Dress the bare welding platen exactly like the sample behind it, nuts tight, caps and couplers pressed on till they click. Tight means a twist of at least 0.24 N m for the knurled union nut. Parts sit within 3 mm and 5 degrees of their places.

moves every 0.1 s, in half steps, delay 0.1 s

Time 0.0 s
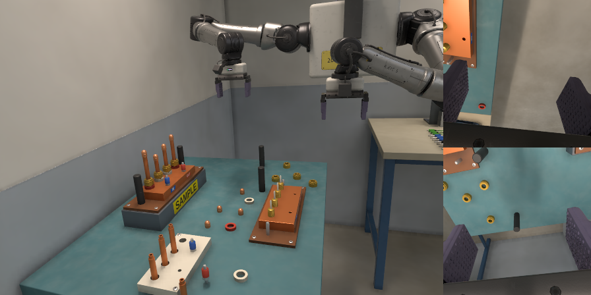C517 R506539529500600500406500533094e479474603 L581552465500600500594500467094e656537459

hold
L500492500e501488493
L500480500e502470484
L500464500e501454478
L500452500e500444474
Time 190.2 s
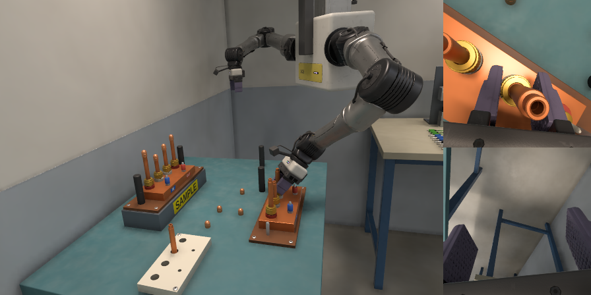C517 R514551658500600500482500598094e565485719 L534612481435576502502499600031e591525425

L502502506498580501515e533476490
L502500504496548502510
L501500502498522501500
L500500500498506501500
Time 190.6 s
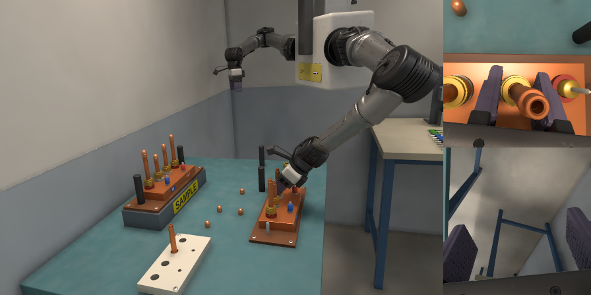C517 R514551658500600500482500598094e565485719 L534612481443576531547499588031e598519423

hold
hold
hold
hold
L500500500500476500500
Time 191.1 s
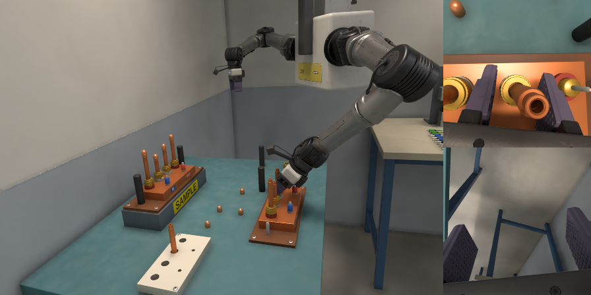C517 R514550658500600500482500598094e565485719 L534612481444576532549500587041e598519423

L499500498500446500500
L499502498500418500500
L498502494500398500500
L498500494500386500500
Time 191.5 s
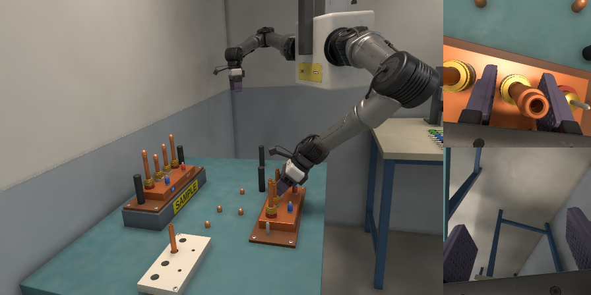C517 R514551658500600500482500598094e565485719 L534612481438576516525500597041e597524424

L501500493500382500500
L504500494500380500500
L504502494497380499500
L505500496497380499500e435566556
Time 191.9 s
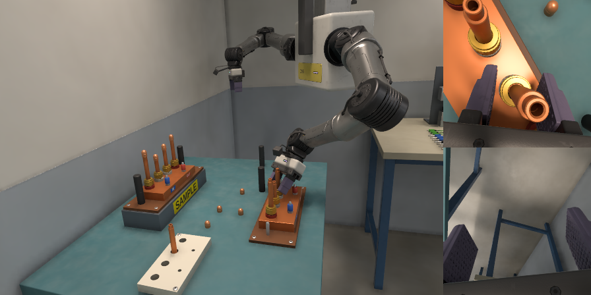C517 R514551658500600500482500598094e565485719 L534612479449577460437499578041e585538431

L506500499499380498500
L506500499500380500500
L507502501499380498500e461528536
L507500501499380498500e455498521
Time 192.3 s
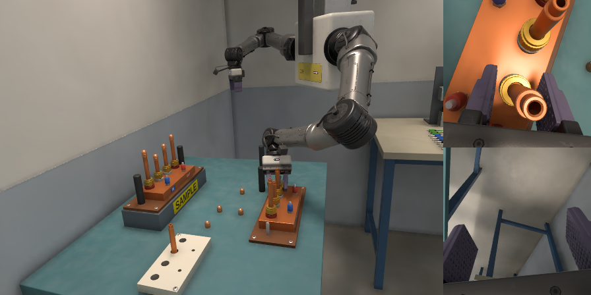C517 R514550658500600500482500598094e565485719 L535612479491577436401499513041e575551441

L503496501500382500500e455472506
L503498503500382500500e460452493
L504500505500382500480e468440485
L502500506500400500500e490454482
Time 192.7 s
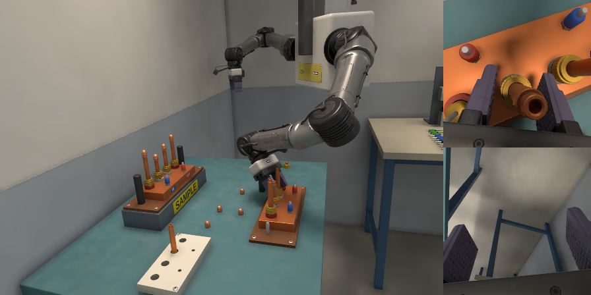C517 R514550658500600500482500598094e565485719 L537612479543576452426500433041e566547443

L499498503500428500500
L501502502502480499500
L499502498503532501500
L500502496501578502500
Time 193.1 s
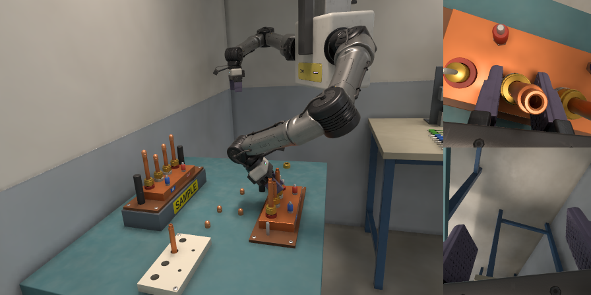C517 R514551658500600500482500598094e565485719 L537612480563576485478500403031e565542441

L498502494500606500500e471490512
L497502493500620500500
L495502493500622500500
L494502496500620500500e490476496
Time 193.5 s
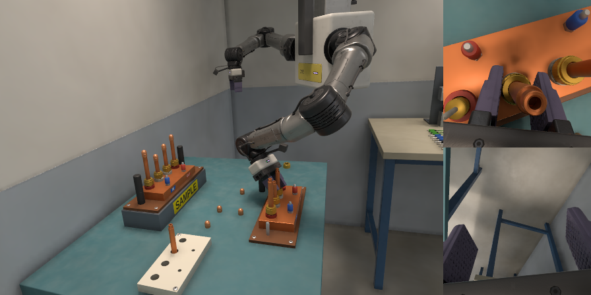C517 R514551658500600500482500598094e565485719 L536612480539577449421500439030e560540443

L492502497500620500500
L492502497500620500500
L493502499500620500500
L492504501500620500500e572482450
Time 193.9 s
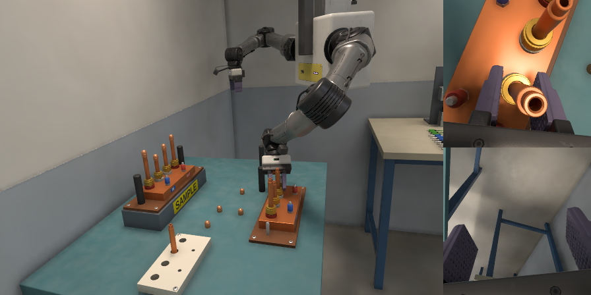C517 R514551658500600500482500598094e565485719 L535612479493577436401500510030e560534441

L493504503500620500500e621496436
L493502505498622501500e633482435
L493502505498624501500e614456447
L494502507498622501500
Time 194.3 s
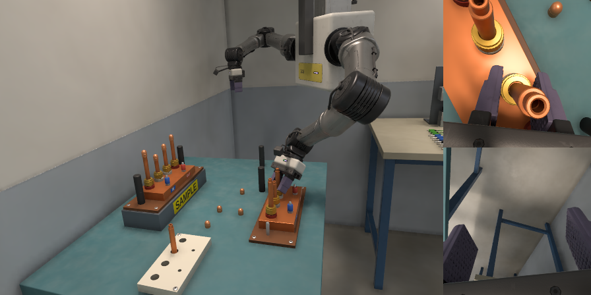C517 R514551658500600500482500598094e565485719 L534612480447577463442499582030e580531430

L499500507496620502500
L503500507498602501500e550458481
L506498504498578501500e535476490
L505498502498550501500
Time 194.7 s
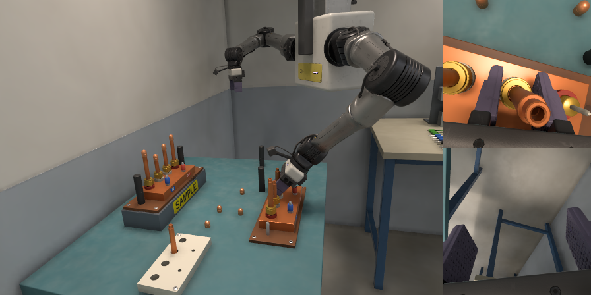C517 R514551658500600500482500598094e565485719 L533612481437576515523499597031e595520424

hold
hold
L502498499498504501515
L502498499498504501511
